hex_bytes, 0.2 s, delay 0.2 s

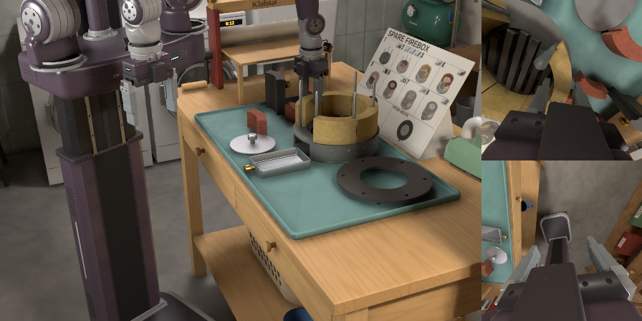R -210 489 1233, 0 100 0, -72 0 -69, 94. L 182 660 1731, 0 100 -1, -64 1 77, 46. Base. Camera 792, -2 45 90, 100 4 0

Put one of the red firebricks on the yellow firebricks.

8008008008008008000007F47FB6A1800800800839800800800
